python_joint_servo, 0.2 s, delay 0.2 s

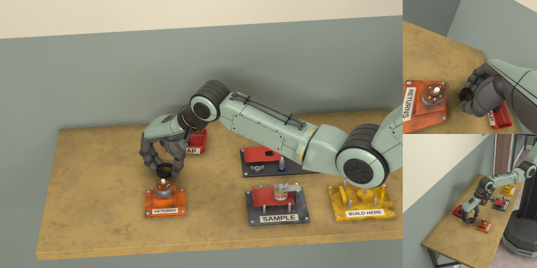R joints 41 30 69 -2 -61 3, 623 -450 30, 1 -1 -100, 72 -69 2, 36, tips 20 27 148, 31 82 149, 8 82 150, -13 50 72. Torso joints 681. Camera 703 739 1094, -11 -77 -63, -98 18 -4
arm.servo_j([0.712, 0.521, 1.206, -0.033, -1.065, 0.056])
arm.gripper.move(0.036)
arm.move_thumb(0.020, 0.027, 0.148)
arm.move_index(0.031, 0.082, 0.149)
arm.move_middle(0.008, 0.082, 0.150)
arm.move_ring(-0.013, 0.050, 0.072)
torso.move(0.681)

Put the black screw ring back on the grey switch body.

arm.servo_j([0.769, 0.506, 1.354, 0.334, -1.222, -0.494])
arm.gripper.move(0.021)
arm.move_thumb(0.020, 0.035, 0.147)
arm.move_index(0.031, 0.079, 0.149)
arm.move_middle(0.008, 0.077, 0.149)
arm.move_ring(-0.013, 0.051, 0.068)
